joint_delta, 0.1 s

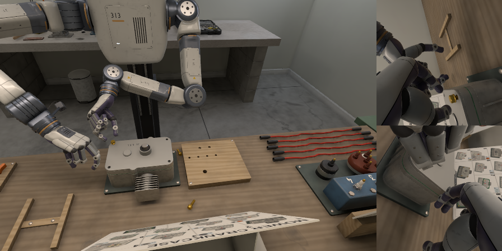R joints 95 53 -126 106 102 -15 -44, 533 -168 96, 29 4 -96, 22 97 10, 57, tips 15 10 124, 24 83 125, 7 83 126, -10 40 66, -22 39 60. L joints 37 4 -79 113 -19 -93 1, 446 -93 134, 68 40 -61, -50 87 1, 12, tips 15 -27 124, 15 -66 125, 6 -44 72, -10 -40 66, -22 -40 58. Torso joints 784. Base. Camera 991 80 604, -76 14 -63, 16 99 3

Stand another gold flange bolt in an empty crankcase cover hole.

R500499500499500500500501t500500500i500500500m500501499r500501499l500500499 L503488503509502480491501t500500500i500500500m500500501r500500500l501500501 B500500500
